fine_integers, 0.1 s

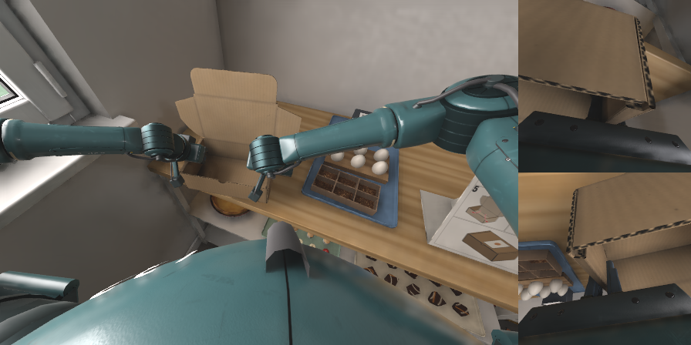R 482 6 930, 57 -7 -82, 12 99 0, 9. L 515 244 914, 56 -7 -82, 12 99 0, 9. Base. Head 6 50. Camera 108 9 1356, 64 7 -77, 10 -99 0
48176,598,92994,1530,25288,-447,855,51496,24413,91403,1520,25322,-504,885,0,0,0,1035,8746

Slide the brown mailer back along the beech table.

48133,110,93074,1690,25285,-489,463,51373,24716,91503,1599,25253,-513,0,1417,635,454,1042,8740
